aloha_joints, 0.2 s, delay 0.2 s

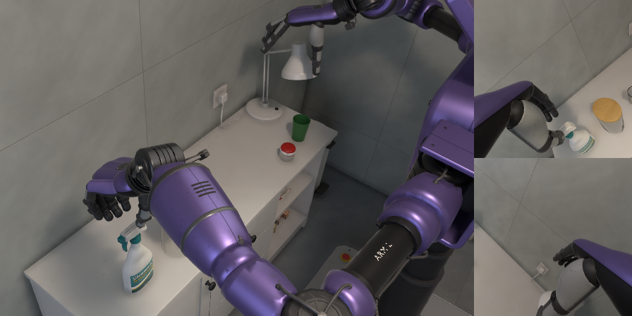R joints 86 36 -65 126 52 -93 69, 701 -109 437, 15 8 -99, 97 20 16, 168, tips 26 -19 216, 37 182 218, 7 183 219, -22 184 213, -49 181 180. L joints 97 90 -90 110 80 -57 18, 684 699 317, 0 0 -100, -100 7 0, 43, tips 27 -47 218, 37 -116 220, 7 -116 220, -22 -117 213, -48 -120 191. Torso joints 415. Camera -4 1280 1330, 40 -63 -67, -80 -59 8
[1.698, 1.577, -1.567, 1.914, 1.395, -0.995, 0.319, 0.25, 0.027, -0.047, 0.218, 0.037, -0.116, 0.220, 0.007, -0.116, 0.220, -0.022, -0.117, 0.213, -0.048, -0.120, 0.191, 1.504, 0.624, -1.137, 2.192, 0.906, -1.632, 1.203, 1.00, 0.026, -0.019, 0.216, 0.037, 0.182, 0.218, 0.007, 0.183, 0.219, -0.022, 0.184, 0.213, -0.049, 0.181, 0.180, 0.415]

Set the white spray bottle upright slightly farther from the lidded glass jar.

[1.742, 1.556, -1.482, 1.890, 1.455, -1.124, 0.290, 0.26, 0.026, -0.046, 0.218, 0.037, -0.117, 0.220, 0.007, -0.116, 0.220, -0.022, -0.117, 0.213, -0.048, -0.121, 0.191, 1.504, 0.623, -1.138, 2.191, 0.905, -1.631, 1.203, 1.00, 0.026, -0.018, 0.216, 0.037, 0.182, 0.218, 0.007, 0.183, 0.219, -0.022, 0.184, 0.213, -0.049, 0.181, 0.180, 0.415]
